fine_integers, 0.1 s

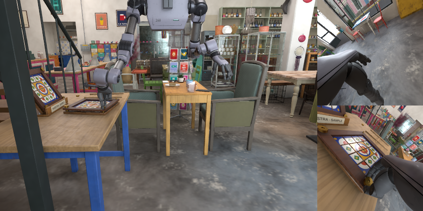R 405 -408 833, 0 -1 -100, -99 -14 0, 23, tips 15 26 124, 22 65 126, 5 63 126, -12 43 55, -28 40 51. L 280 320 983, 0 0 -100, -86 -50 0, 96, tips 15 12 123, 26 -105 124, 5 -106 125, -16 -106 122, -40 -102 103. Base. Camera 1579 -94 1162, -96 2 -27, 2 100 -1
40453,-40804,83333,23672,-20559,8,2332,1518,2601,12417,2207,6523,12607,500,6344,12562,-1181,4319,5538,-2780,4044,5106,27959,31996,98281,27223,-15649,17,9600,1503,1197,12309,2592,-10547,12442,500,-10624,12529,-1612,-10634,12168,-3973,-10205,10317,0,0,0

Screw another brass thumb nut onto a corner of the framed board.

40553,-40778,83344,23702,-20570,-6,2909,1518,2101,12417,2207,6923,12607,500,6744,12562,-1164,4276,5577,-2761,4055,5108,27989,31992,98292,27225,-15650,20,9600,1500,1196,12309,2592,-10541,12444,500,-10618,12530,-1612,-10633,12168,-3972,-10201,10319,12,-9,-1
